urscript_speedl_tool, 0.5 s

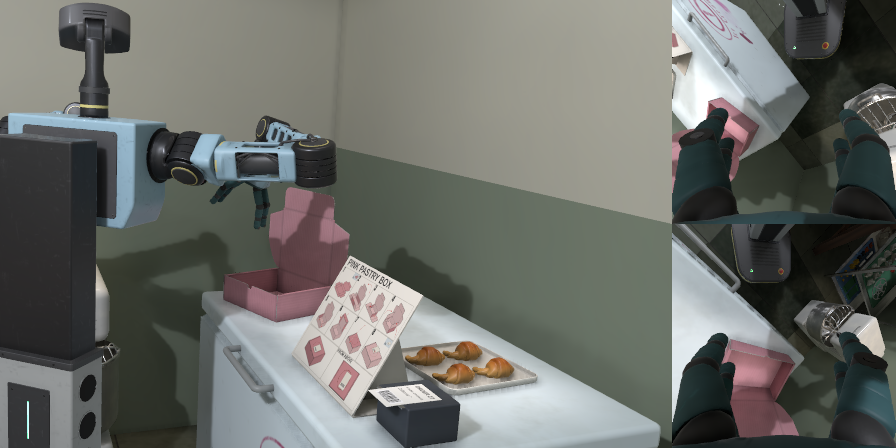R -226 303 1844, -36 93 12, -88 -38 30, 112, tips 19 -66 131, 19 66 131, -19 66 131, -19 -66 131. L -606 304 1976, 36 92 -13, -87 39 30, 112, tips 19 66 131, 19 -66 131, -19 -66 131, -19 66 131. Base. Camera 612, 1 17 99, 100 -6 0

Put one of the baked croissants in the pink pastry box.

speedl(in_tool([0.000, -0.002, 0.000, 0.00, 0.00, 0.00]), a=5) # right
rq_move(1) # right
set_thumb([0.000, 0.000, 0.000]) # right
set_index([0.000, 0.000, 0.000]) # right
set_middle([0.000, 0.000, 0.000]) # right
set_ring([0.000, 0.000, 0.000]) # right
speedl(in_tool([0.000, -0.001, 0.000, 0.00, 0.00, 0.00]), a=5) # left
rq_move(0) # left
set_thumb([0.000, 0.000, 0.000]) # left
set_index([0.000, 0.000, 0.000]) # left
set_middle([0.000, 0.000, 0.000]) # left
set_ring([0.000, 0.000, 0.000]) # left
set_base([-0.115, -0.210, 0.564])
